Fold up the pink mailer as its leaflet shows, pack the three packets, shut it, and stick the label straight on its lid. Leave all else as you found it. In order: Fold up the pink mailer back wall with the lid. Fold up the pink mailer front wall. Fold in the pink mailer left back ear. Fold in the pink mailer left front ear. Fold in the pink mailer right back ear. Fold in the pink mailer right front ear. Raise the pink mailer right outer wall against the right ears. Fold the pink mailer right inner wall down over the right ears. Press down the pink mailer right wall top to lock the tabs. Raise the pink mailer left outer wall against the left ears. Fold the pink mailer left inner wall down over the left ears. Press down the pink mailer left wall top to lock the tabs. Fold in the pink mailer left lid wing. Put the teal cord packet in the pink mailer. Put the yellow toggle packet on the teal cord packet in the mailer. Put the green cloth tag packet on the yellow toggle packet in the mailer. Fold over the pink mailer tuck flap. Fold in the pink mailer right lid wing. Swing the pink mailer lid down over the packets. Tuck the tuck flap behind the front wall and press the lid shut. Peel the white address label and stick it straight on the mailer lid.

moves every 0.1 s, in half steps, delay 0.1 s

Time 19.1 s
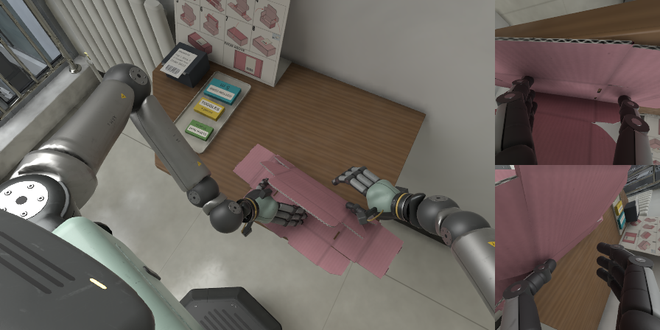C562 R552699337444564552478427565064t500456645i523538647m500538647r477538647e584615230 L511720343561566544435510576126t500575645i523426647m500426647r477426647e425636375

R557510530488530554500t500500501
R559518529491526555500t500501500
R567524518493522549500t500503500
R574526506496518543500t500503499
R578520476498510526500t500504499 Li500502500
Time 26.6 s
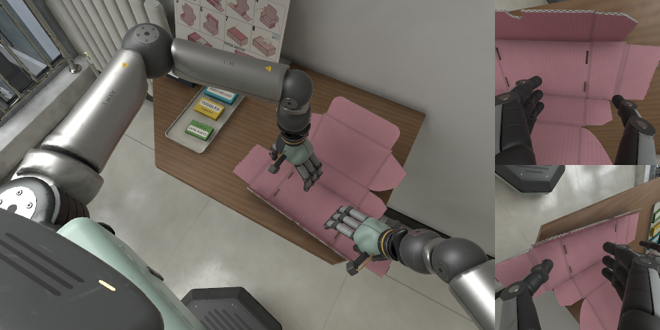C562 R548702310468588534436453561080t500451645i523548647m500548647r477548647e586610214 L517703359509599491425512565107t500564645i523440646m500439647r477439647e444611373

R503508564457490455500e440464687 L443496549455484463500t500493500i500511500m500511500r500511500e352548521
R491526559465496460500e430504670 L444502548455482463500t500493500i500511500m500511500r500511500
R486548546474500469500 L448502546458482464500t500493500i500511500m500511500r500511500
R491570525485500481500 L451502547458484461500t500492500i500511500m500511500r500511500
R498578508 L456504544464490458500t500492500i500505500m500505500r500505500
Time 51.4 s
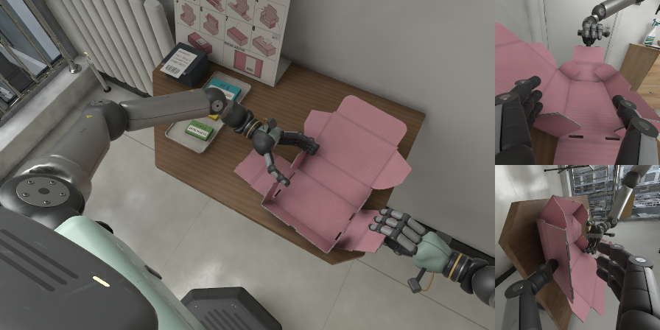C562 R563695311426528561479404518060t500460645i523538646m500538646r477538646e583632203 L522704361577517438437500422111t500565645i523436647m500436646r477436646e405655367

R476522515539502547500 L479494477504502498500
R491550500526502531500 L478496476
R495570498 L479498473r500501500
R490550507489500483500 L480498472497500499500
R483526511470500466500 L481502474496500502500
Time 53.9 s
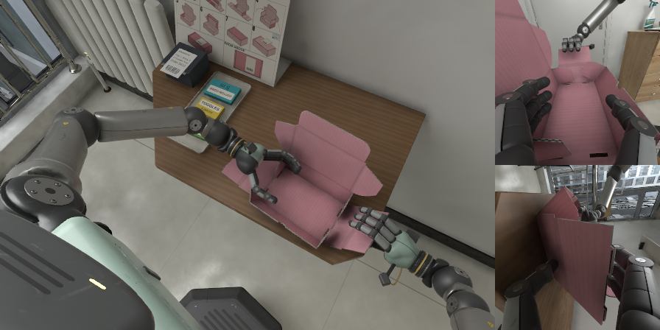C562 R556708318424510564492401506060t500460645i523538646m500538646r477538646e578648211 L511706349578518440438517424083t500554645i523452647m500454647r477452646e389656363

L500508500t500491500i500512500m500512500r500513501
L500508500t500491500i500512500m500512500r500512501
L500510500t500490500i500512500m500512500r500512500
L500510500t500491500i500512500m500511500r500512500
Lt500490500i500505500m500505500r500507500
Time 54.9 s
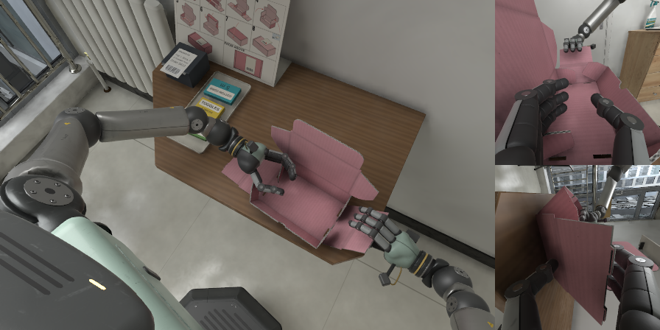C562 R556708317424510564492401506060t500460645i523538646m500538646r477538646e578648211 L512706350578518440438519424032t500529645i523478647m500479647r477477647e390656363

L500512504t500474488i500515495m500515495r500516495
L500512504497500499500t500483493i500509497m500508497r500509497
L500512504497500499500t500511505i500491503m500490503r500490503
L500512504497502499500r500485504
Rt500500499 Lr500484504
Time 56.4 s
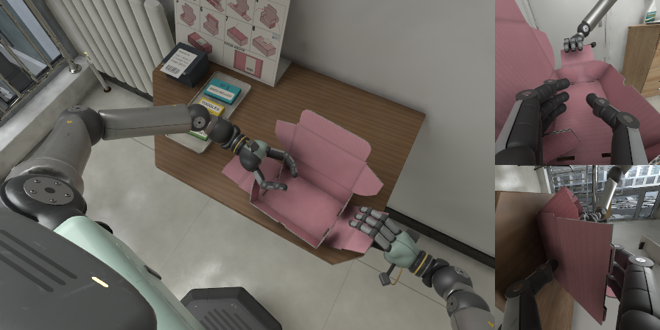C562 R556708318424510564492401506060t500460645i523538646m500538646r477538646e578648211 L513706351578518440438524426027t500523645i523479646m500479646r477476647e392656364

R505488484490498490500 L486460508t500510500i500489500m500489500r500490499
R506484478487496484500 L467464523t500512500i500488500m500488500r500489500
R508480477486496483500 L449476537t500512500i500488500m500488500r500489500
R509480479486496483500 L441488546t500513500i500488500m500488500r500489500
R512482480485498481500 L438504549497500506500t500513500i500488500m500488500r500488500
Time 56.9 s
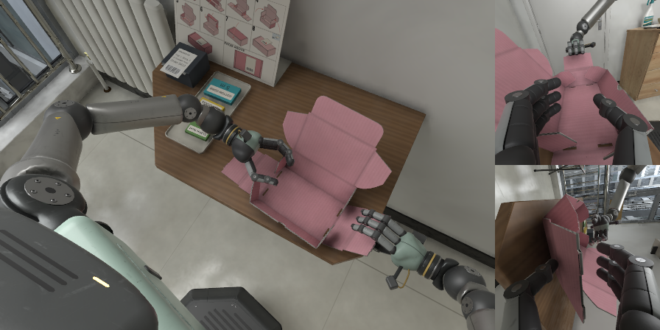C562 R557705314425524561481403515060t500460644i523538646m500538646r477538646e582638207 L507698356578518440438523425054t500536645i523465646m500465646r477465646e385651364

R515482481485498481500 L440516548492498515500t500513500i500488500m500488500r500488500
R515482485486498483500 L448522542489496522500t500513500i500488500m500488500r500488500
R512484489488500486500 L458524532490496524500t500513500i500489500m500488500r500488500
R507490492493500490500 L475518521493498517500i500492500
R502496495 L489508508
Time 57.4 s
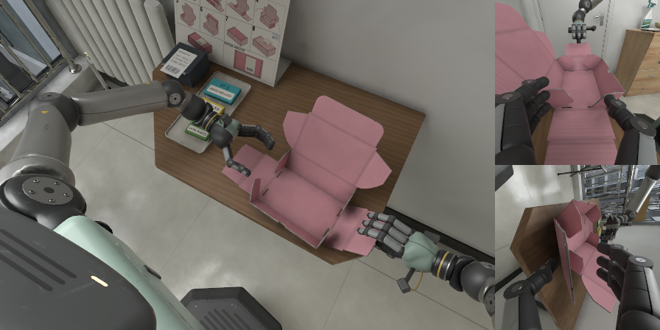C562 R561701309429543556466410527060t500460644i523538646m500538646r477538646e585627204 L493703368577525441437509423089t500554645i523447647m500447647r477447646e381645365

hold
L501498497500500500500
Lt500499500r500501500
L503508489500492500500t500495500i500503500m500504500r500504500
L507522476501482502500i500504500m500505500r500505500
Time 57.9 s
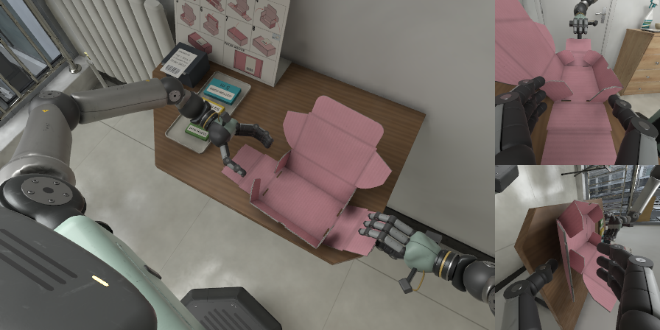C562 R562701309430545555464411528060t500460644i523538646m500538646r477538646e585626204 L491704369576527441437506422098t500558645i523443647m500442647r477443646e382645366

L512524468501478502500i500505500m500505500
L519514472502482499500i500501500m500502500
L523508476502490499500t500487501i500506501m500506501r500507501e496510493
L524504478t500501500i500501500m500501500r500501500
L525502479t500497500i500503500m500503500r500503500
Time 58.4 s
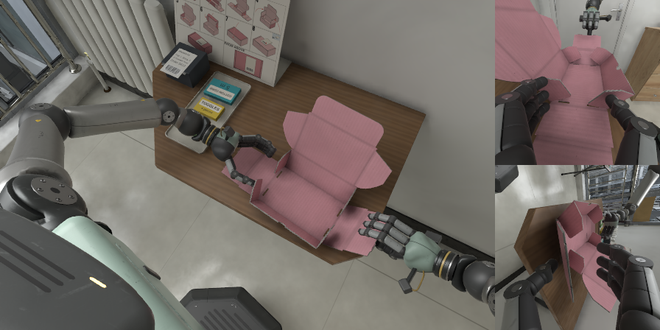C562 R561701309430545555464411528060t500460644i523538646m500538646r477538646e585626204 L497709362584528453449506414083t500550645i523448647m500449647r477450647e376649361

L523500479t500504500i500499500m500498500r500498500
L504496491i500499500r500498500
L479492511t500503500m500498500
L475470521499502498500
L490438515495506496500
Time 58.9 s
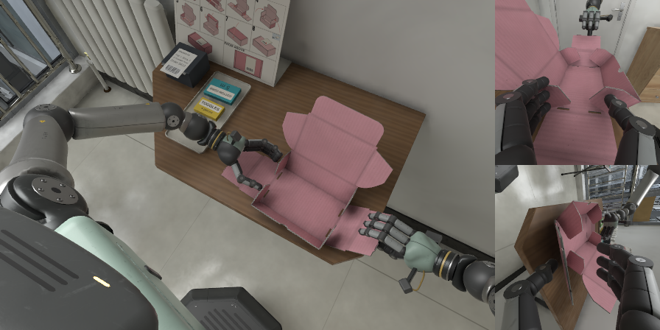C562 R562701309430545555464411528060t500460644i523538646m500538646r477538646e585626204 L498708361584528453449506414087t500553646i523448647m500448647r477449647e375649361

L514430501494510494500
L536448487493514492500
L548476479492514493500
L549494478493512492500
L533502482497508495500
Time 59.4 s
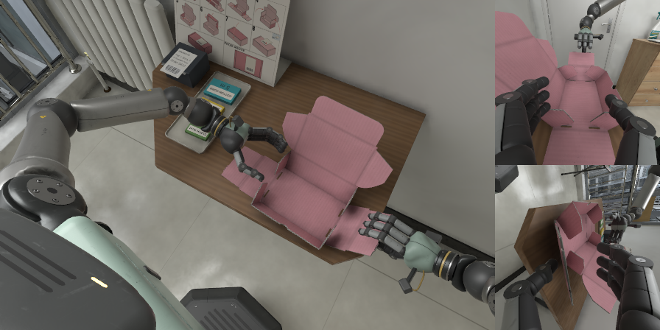C562 R562701309430545555464411528060t500460644i523538646m500538646r477538646e585626204 L503696360580521444442505419088t500554645i523448647m500448647r477448647e381649364

L514502488498504496500
hold
L496498497500500500500
L497498499t500499500
L501508497500498500500t500498500
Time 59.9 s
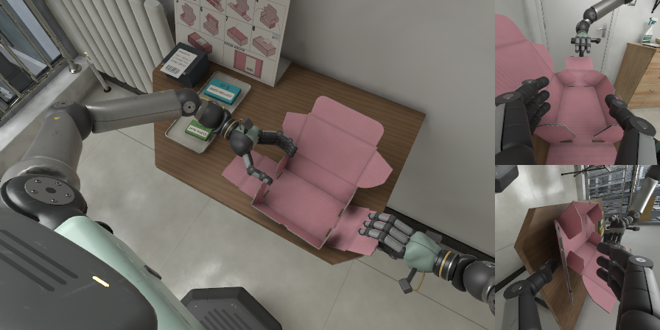C562 R561701309430545555464411528060t500460644i523538646m500538646r477538646e585626204 L508697358578517440439505421088t500554645i523448647m500448647r477448647e386652364

L505522493500496500500t500494500i500501500m500502500r500502500
L504528491501494502500t500499500m500501500r500501500
L500522496t500498500r500501500
L497514499t500492500i500504500m500504500r500504500
Lt500486499i500507500m500507500r500508500
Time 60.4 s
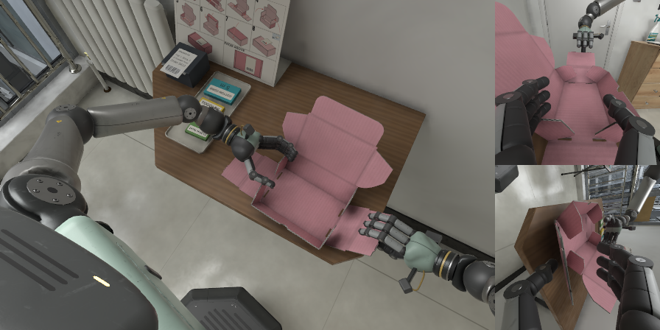C562 R562701309430545555464411528060t500460644i523538646m500538646r477538646e585626204 L509702357580518443441505419084t500550645i523449647m500449647r477449647e387654363

hold
L498502496t500507500i500498500m500498500r500498500
hold
Lt500511500r500495500
Lr500497500
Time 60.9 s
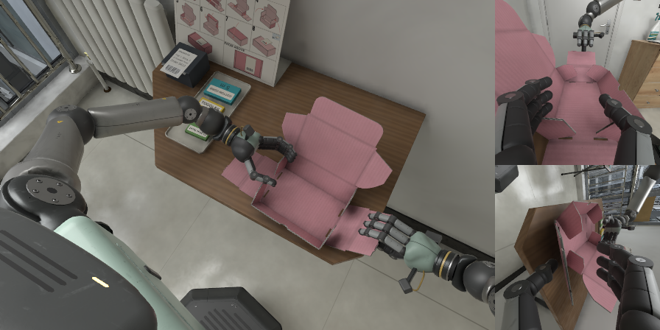C562 R562701309430545555464411528060t500460644i523538646m500538646r477538646e585626204 L509702357580518443441505419080t500548646i523451647m500451647r477450647e387654363

hold
hold
Lr500501500
L499504498
L499508498r500502500
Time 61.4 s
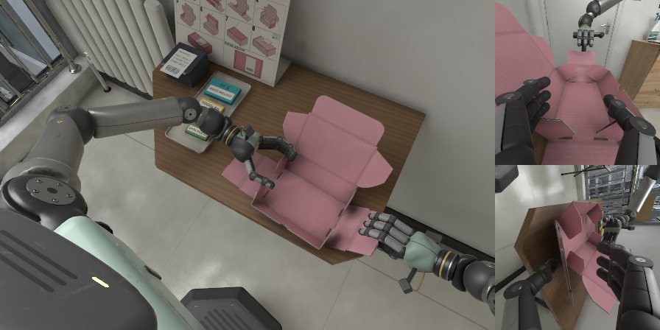C562 R562701309430545555464411528060t500460644i523538646m500538646r477538646e585626204 L509702357580518443441505419083t500551645i523450647m500450647r477448646e387654363

L496510497
hold
Lr500503501
Lr500504501
Lr500505501
L497506495
L493506490r500505501
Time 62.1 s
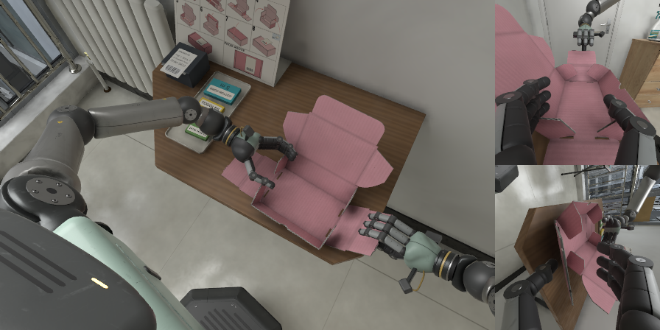C562 R562701309430545555464411528060t500460644i523538646m500538646r477538646e585626204 L509703357580518443441507419083t500551645i523450647m500450647r477447647e387655363

L491506487495500503500r500506500
L488506486493500504500
R494488506504498507500 L487508484
R484470518511496517500 L487508484493500504500
R469468531521496527500 L488510486492500507500
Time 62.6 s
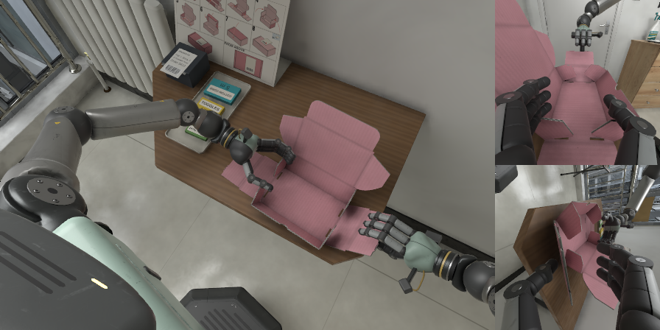C562 R561700309429543555466410526060t500460644i523538646m500538646r477538646e585626205 L507702355580518443441506419083t500551645i523450647m500450647r477451646e385655362

R449480541530498538500 L491510487
R449498537535500547500 L493510490
R467514523538500550500 L494510494493500504500r500499501
R486538508532500542500t500500501 L494508497
R496564500518502524500 L495508496r500497500e503498501
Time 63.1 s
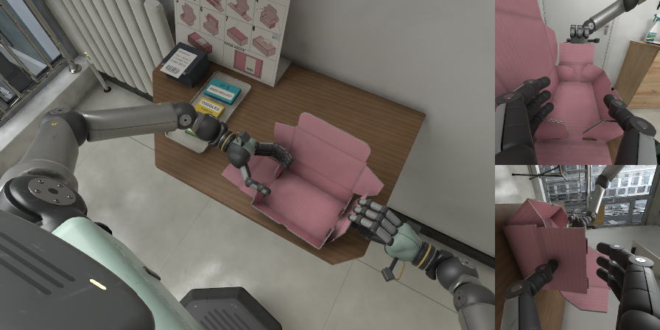C562 R551696318420500559500400500060t500460644i523538646m500538646r477538646e579647210 L506703353580518443441504419084t500551645i523450647m500450647r477454647e383655362

R493564504498502496500 L495510496r500497500
R483538511479500470500 L494510494493500504500r500496500
R483516511475500466500t500498500 L492510493
R490506503485500481500 L491510491494498506500r500496499
R497502499 L491514491499500503500r500496499
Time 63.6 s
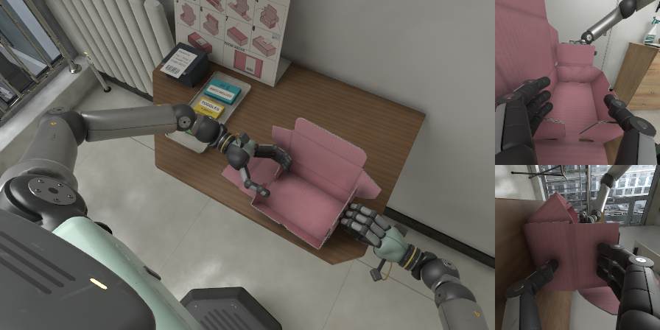C562 R549707320420507559494400504060t500461645i523538646m500538646r477538646e577650215 L505703351580517442441502419084t500552645i523450647m500450647r477452647e383654362

L492518493505502497500r500495499
L493520495510504493500r500496499
L493522495513504491500
L494518497508502493500
L496514500502500499500
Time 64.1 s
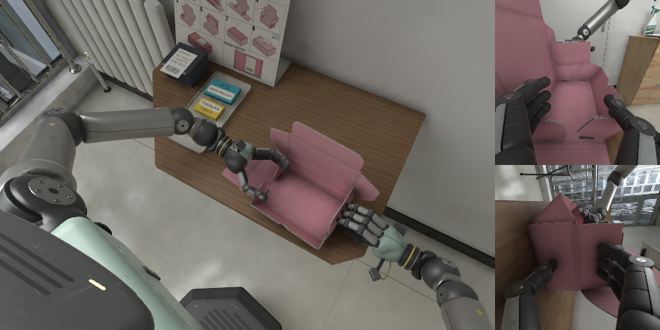C562 R548708320420510559492401506060t500460645i523538646m500538646r477538646e578648215 L504705350580518443440514421084t500552645i523450647m500450647r477449646e382654361

Rt500501500
Lr500499500
Rr500500501
Lt500501500r500500501
hold
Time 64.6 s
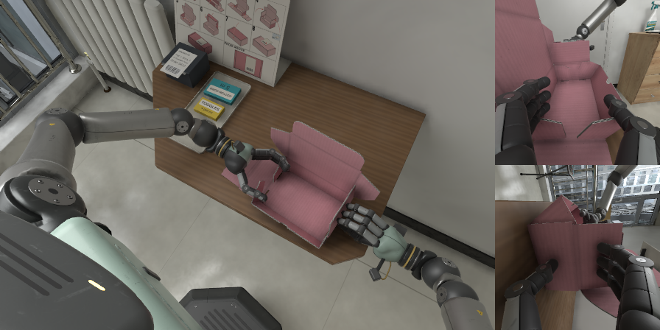C562 R548708320420510559492401506060t500460645i523538646m500538646r477538647e578648215 L504705350580518443440516421084t500552645i523450647m500450647r477448646e382654361

R501500502
Lr500501500
hold
hold
L498512501t500496500i500502500m500503500r500502500
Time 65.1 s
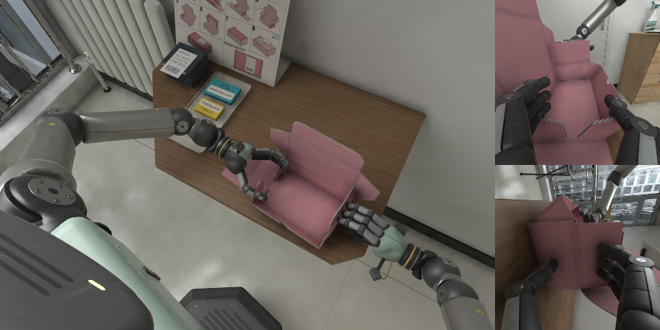C562 R549708320420510559492401506060t500460645i523538646m500538646r477538647e578648215 L504705350580518443440516421085t500552645i523450647m500450647r477449647e382654361

Rr500500499 L500510504498502501500t500493500i500506500m500506500r500505500
L500510504500502500500t500490500i500509500m500509500r500508500
L499510503t500490500i500511500m500511500r500510500
L499510503500500500500t500492500i500511500m500512500r500511500
L499510503500500500500t500494500i500512500m500512500r500512500
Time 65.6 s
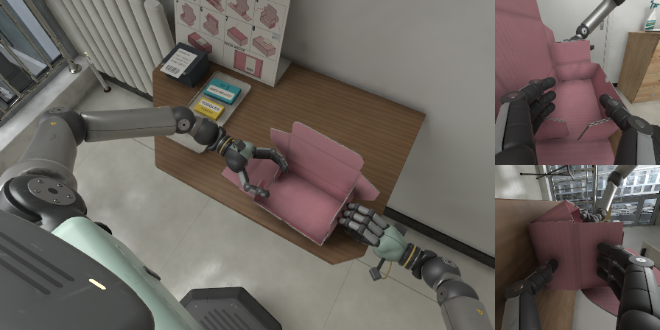C562 R549708320420510559492401506060t500460645i523538646m500538646r477538646e578648215 L504705351580518442440517422062t500542645i523462647m500462647r477459647e383654362

L498512501500500500500t500494500i500512500m500512500r500512500
L498512501499500498500t500492500i500511500m500506500r500512500
L500512500501500497500t500490500i500505500m500506500r500512500
L500512500502502499500t500495500m500501500r500503500
L500512500502502499500t500487497i500508498m500510498r500508498
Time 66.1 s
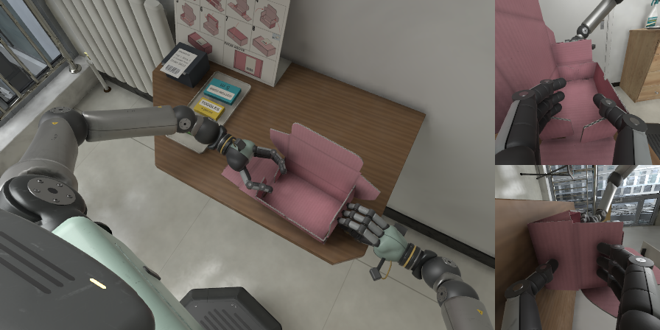C562 R549708320420510559492401506060t500460645i523538646m500538646r477538646e578648215 L505705352580518443440521423042t500533645i523474647m500473647r477468647e383654362

L500512500502502499500t500475491i500515495m500516495r500515496
Ri500500501 L501512502504500498500t500467486i500519494m500520494r500520495
L501512502503500496500t500477490i500512496m500512496
L501512502503502496500t500491498i500502500m500502500r500512498
L499510503504502498500t500505504i500494502m500495502r500504500
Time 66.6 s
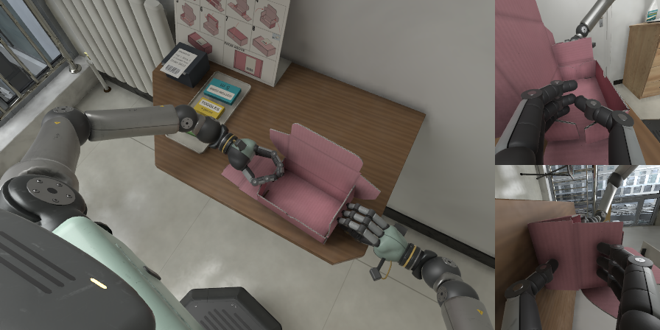C562 R549708320420510559492401506060t500460645i523538647m500538646r477538646e578648215 L506706353580517443440527425000t500504635i523491642m500490642r477482644e384654362

Lt500511507i500491503m500492503r500499502
Lt500513507i500491503m500492503r500496502
Lt500513506i500493502m500493502r500496502
Lt500512504i500495501m500495501r500496501
Ri500500499 Lt500510503i500496501m500496501r500496501
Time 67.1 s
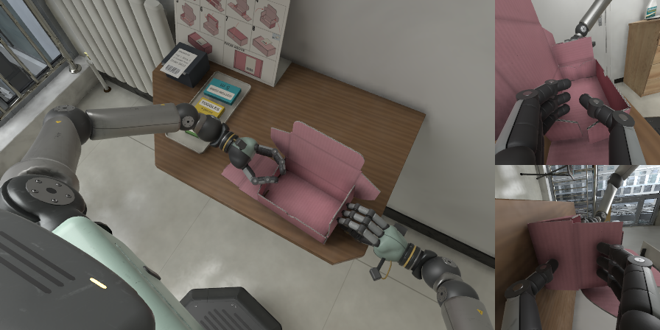C562 R549708320420510559492401506060t500460645i523538647m500538646r477538646e578648215 L506706354580518442440529426016t500514642i523480645m500480646r477480646e385654363

Lt500509502
Lt500508502
Li500498500m500498500r500498500
Lt500507501
Rr500500501 Lt500507501
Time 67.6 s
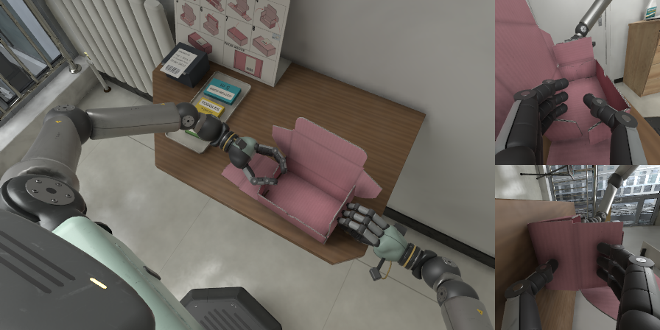C562 R549708320420510559492401506060t500460645i523538646m500538646r477538646e578648215 L507705354580518442440529426024t500519643i523477646m500477646r477477646e385654363

hold
hold
R495500503496502488500t500501500i500499500m500499500r500499500
R490500507489502476500t500505500i500495501m500495501r500495500
R488500507486502466500e523442506 L494514494
